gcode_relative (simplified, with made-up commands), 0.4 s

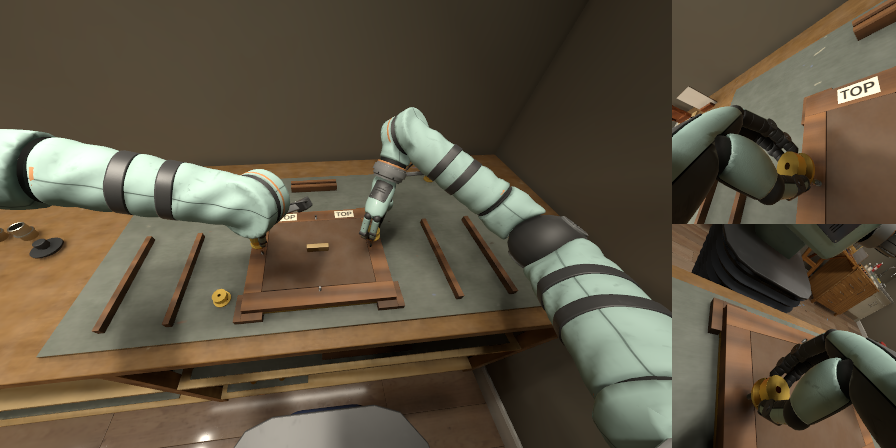R 491 -128 88, 1 0 -100, -77 63 -1, 21, tips 13 22 104, 20 55 105, 5 55 105. L 491 123 86, 1 0 -100, -78 -62 0, 21, tips 13 -22 105, 20 -55 105, 5 -56 105. Base. Camera 182 -9 464, 66 -8 -75, -9 -100 2

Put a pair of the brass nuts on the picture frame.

T1 G91 G1 X-3.0 Y-0.3 Z-0.3 A-0.1 B-0.2 C1.2 S6.0
T2 G91 G1 X-4.1 Y-1.0 Z-0.2 A0.1 B0.1 C1.3 S6.1
